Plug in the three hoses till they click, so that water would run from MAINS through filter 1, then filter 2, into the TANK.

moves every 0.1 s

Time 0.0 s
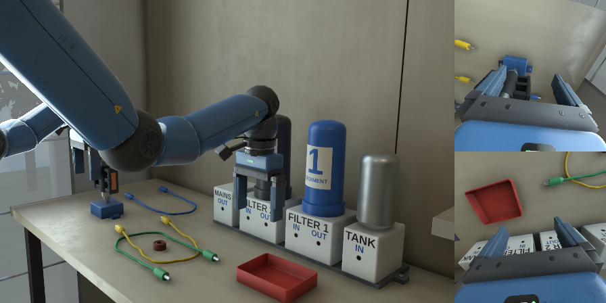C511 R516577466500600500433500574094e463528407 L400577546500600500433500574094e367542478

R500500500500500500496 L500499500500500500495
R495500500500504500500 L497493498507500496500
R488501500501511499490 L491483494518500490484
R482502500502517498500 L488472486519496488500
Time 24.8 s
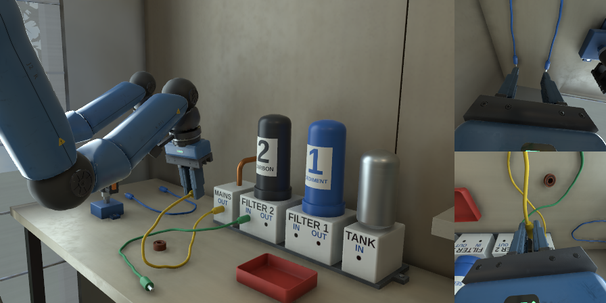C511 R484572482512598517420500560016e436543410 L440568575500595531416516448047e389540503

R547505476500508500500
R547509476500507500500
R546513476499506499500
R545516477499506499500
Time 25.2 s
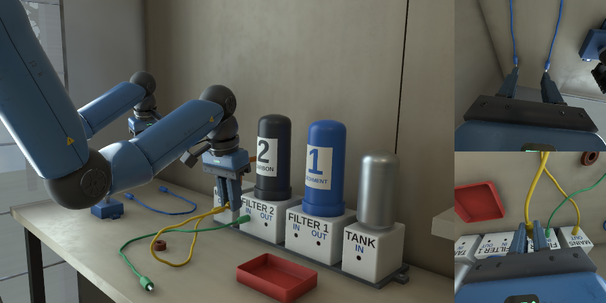C511 R505576471514598515427500568016e443542408 L440568575500595531416516448047e389540503

R544518479500506499500
R542523483500505499500
R538527489500504499500
R527526498
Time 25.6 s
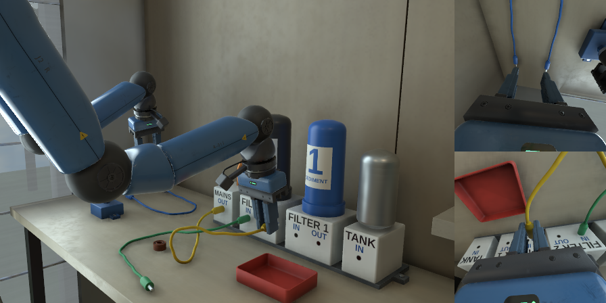C511 R524587463515598514433500574016e451539407 L440568575500595531416516448047e389540503

R515522505
R506513506
R501503503500500500500
hold
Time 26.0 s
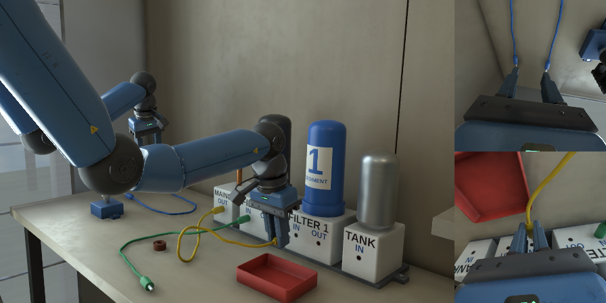C511 R528593465516598514433500574016e455537409 L440568575500595531416516448047e389540503

hold
hold
hold
R505500501
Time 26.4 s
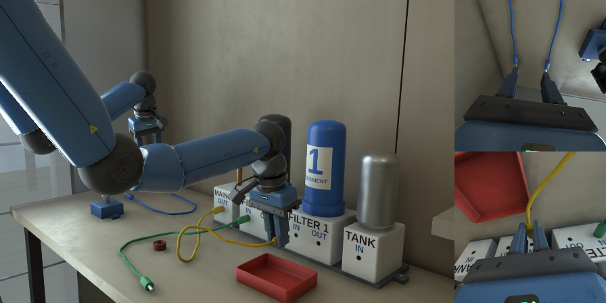C511 R528593465516598514433500574016e455537409 L440568575500595531416516448047e389540503

R510501503
R510500504
R507500503
R505499503
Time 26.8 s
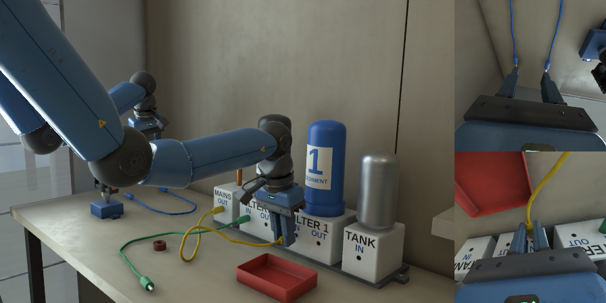C511 R532593466515598514433500574016e458534411 L440568575500595531416516448047e389540503

R504500504
R505500505
R507500506501500499500
hold
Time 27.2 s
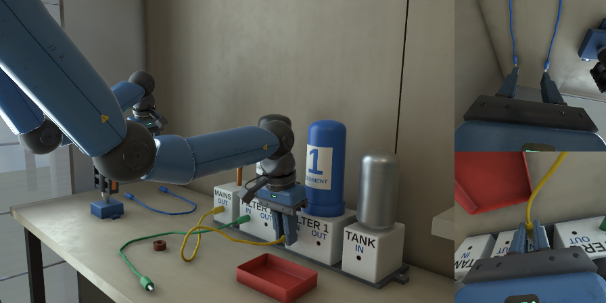C511 R533593467515598514433500574016e460532412 L440567575500595531416517449047e389540503

hold
R504501503
hold
R505501504
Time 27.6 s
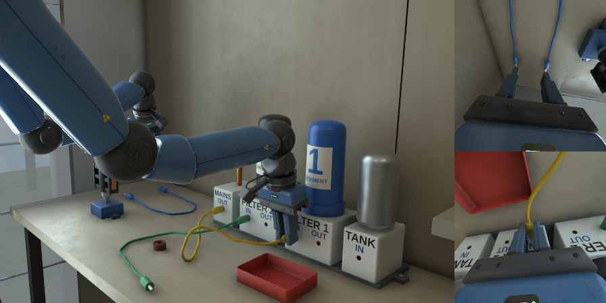C511 R533593467515598514433500574016e460532413 L440567575500595531416517448047e389540503

R508500507
R513500511501500498500
R515500513
R517500515502500497500
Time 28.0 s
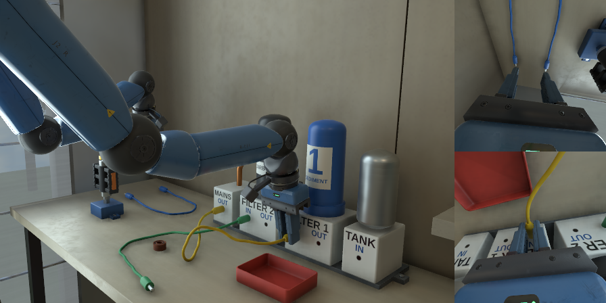C511 R534593468514598513433500574016e462530414 L439567575500595531416517449047e389540503

R517500515
hold
R514499512
R513499511
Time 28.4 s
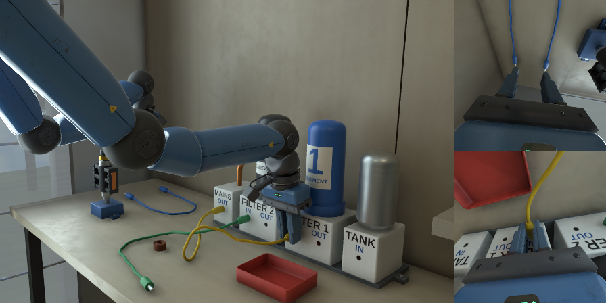C511 R535593469515598513433500574016e463529415 L439567574500595531416517449047e389540503

R509499507
R504500502502500498500
R500499500501500499500
R498499498
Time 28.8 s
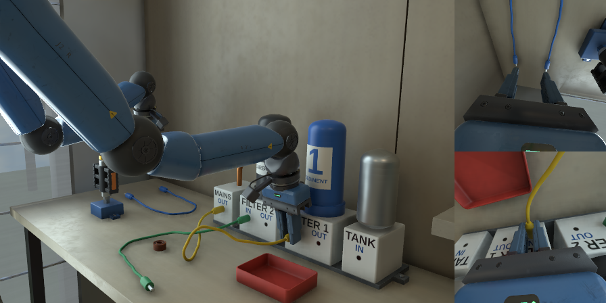C511 R535593469515598513433500574016e462531414 L440568576500595531416516448047e389540503

R497499499
R498499499
hold
hold
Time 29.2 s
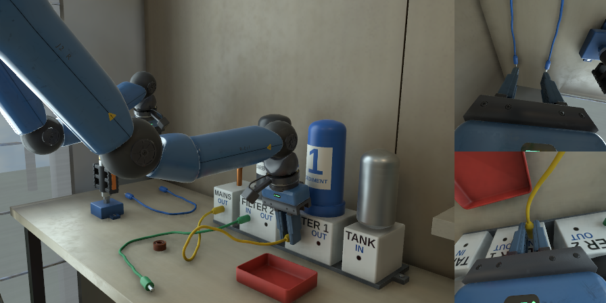C511 R535593469516598514433500575016e461532414 L440568576500595531416516448047e389540503

R497499498500500501520
hold
hold
hold
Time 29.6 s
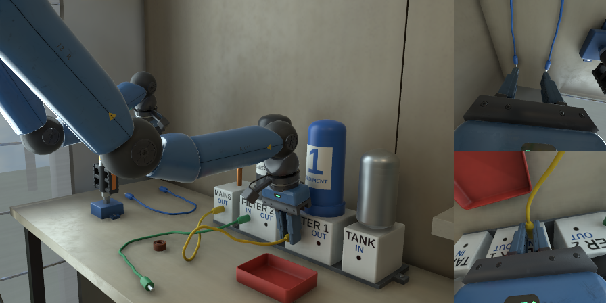C511 R535593469516598514433500575022e461532413 L440568576500595531416516448047e389540503

hold
hold
R500498500
R496489497
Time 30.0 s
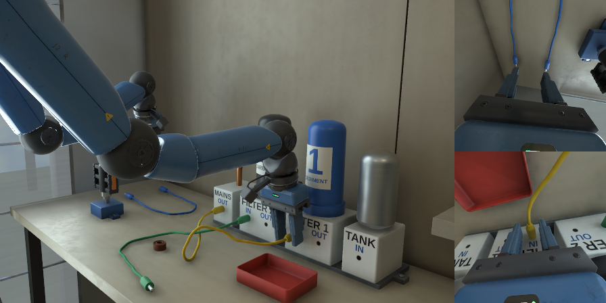C511 R534592468515598514433500575036e461532413 L440568575500595531416516448047e389540503

R490478492500501500500
R480471486500506499500
R470468481500511499500
R464470479501514499500
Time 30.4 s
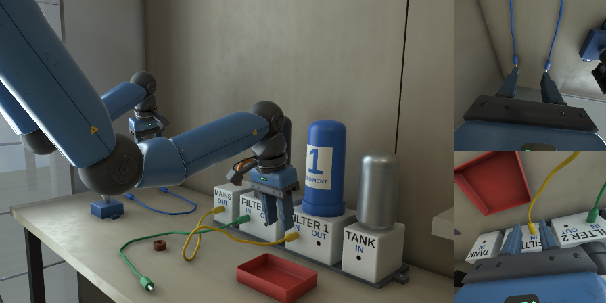C511 R526581463518598513440500580036e453538408 L440568575500595531416516448047e389540503

R461472479502517499503
R460475479503520498500
R458479480504522497500
R456484480506525497500
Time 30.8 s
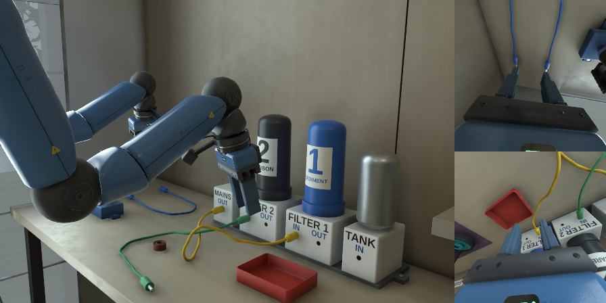C511 R508569454525596511466498594039e438545400 L440568575500595531416516448047e389540503

R453489481507528498500
R451495482507530500500
R450501483507533502504
R451509485507535504500
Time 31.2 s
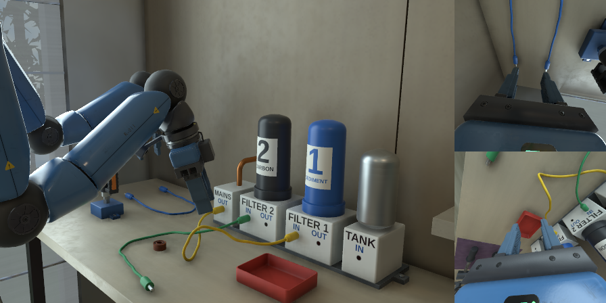C511 R487567446531595509510487599043e423550388 L440568575500595531416516448047e389540503

R453516488506536506500
R457526492505536507500
R461535496503535507500
R467541499501533507500
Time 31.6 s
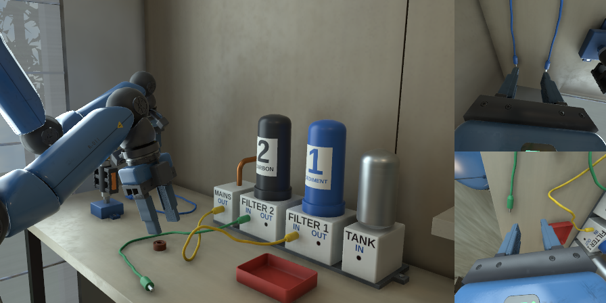C511 R468578443525597500561484578043e415550379 L440568575500595531416516448047e389540503

R474543502499530507503
R482537503494523508500
R488527502489516508500
R494514501492508505500
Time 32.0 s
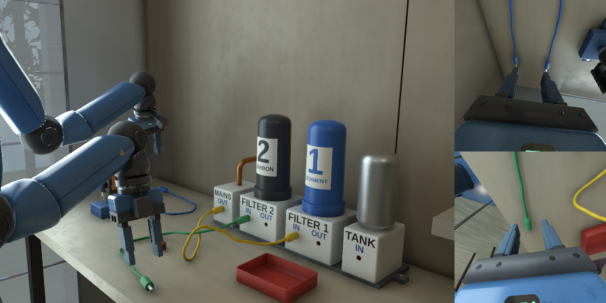C511 R459594444512598484586497552046e417550382 L440568575500595531416516448047e389540503

R498504500497502502500
hold
hold
hold
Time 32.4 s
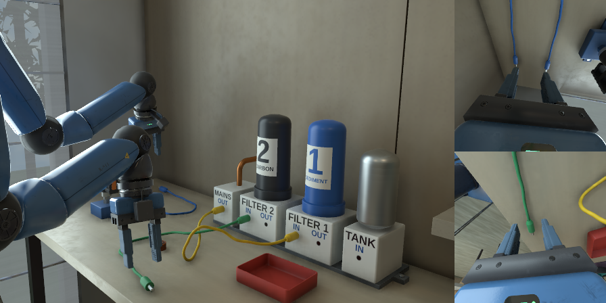C511 R459595444510598482587500550046e418550384 L440568575500595531416516448047e389540503

hold
hold
hold
hold
